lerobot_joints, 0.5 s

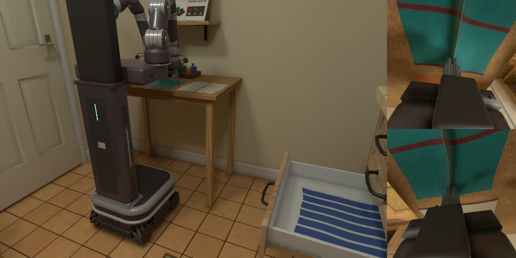R joints -16 30 21 115 0 15 -74, 378 -101 807, 0 0 -100, 100 0 0, 2. L joints -17 30 22 111 0 18 -74, 384 87 809, -1 0 -100, -100 1 1, 2. Torso joints 649. Base. Camera -1068 -939 1167, 83 41 -38, 44 -90 -2
{"right_j1.pos": -15.6, "right_j2.pos": 30.0, "right_j3.pos": 20.5, "right_j4.pos": 114.6, "right_j5.pos": -0.4, "right_j6.pos": 14.7, "right_j7.pos": -74.0, "right_grip.pos": 2, "left_j1.pos": -17.5, "left_j2.pos": 29.8, "left_j3.pos": 21.8, "left_j4.pos": 110.9, "left_j5.pos": 0.5, "left_j6.pos": 17.8, "left_j7.pos": -73.5, "left_grip.pos": 2, "t1.pos": 649.0, "forward.pos": 0.0, "left.pos": 0.0, "turn_left.pos": 0.0}

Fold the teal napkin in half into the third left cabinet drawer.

{"right_j1.pos": -15.6, "right_j2.pos": 24.4, "right_j3.pos": 17.8, "right_j4.pos": 116.5, "right_j5.pos": -0.3, "right_j6.pos": 21.2, "right_j7.pos": -74.1, "right_grip.pos": 0, "left_j1.pos": -17.5, "left_j2.pos": 24.0, "left_j3.pos": 19.5, "left_j4.pos": 113.4, "left_j5.pos": 0.0, "left_j6.pos": 23.1, "left_j7.pos": -73.1, "left_grip.pos": 0, "t1.pos": 649.1, "forward.pos": -0.2, "left.pos": -0.1, "turn_left.pos": 0.0}
